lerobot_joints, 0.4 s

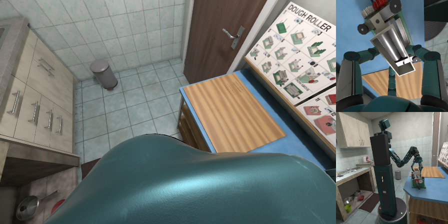R joints 110 35 105 -19 -103 -161, -115 -443 160, 0 0 -100, 75 66 0, 62, tips 0 -38 152, 37 22 152, -32 19 152. Torso joints 656. Base. Camera 91 -22 712, 45 -16 -88, -34 -94 0
{"j1.pos": 109.8, "j2.pos": 35.4, "j3.pos": 104.9, "j4.pos": -18.7, "j5.pos": -103.4, "j6.pos": -161.2, "grip.pos": 42, "thumb_x.pos": 0.0, "thumb_y.pos": -37.9, "thumb_z.pos": 152.0, "index_x.pos": 37.3, "index_y.pos": 21.5, "index_z.pos": 152.5, "middle_x.pos": -32.3, "middle_y.pos": 18.6, "middle_z.pos": 151.7, "t1.pos": 656.2, "forward.pos": 0.0, "left.pos": 0.0, "turn_left.pos": 0.0}

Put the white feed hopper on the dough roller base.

{"j1.pos": 110.4, "j2.pos": 34.3, "j3.pos": 103.7, "j4.pos": -18.9, "j5.pos": -101.1, "j6.pos": -160.3, "grip.pos": 32, "thumb_x.pos": 0.0, "thumb_y.pos": -31.9, "thumb_z.pos": 150.8, "index_x.pos": 23.9, "index_y.pos": 13.3, "index_z.pos": 149.4, "middle_x.pos": -24.2, "middle_y.pos": 13.7, "middle_z.pos": 149.7, "t1.pos": 656.2, "forward.pos": 0.0, "left.pos": 0.0, "turn_left.pos": 0.0}
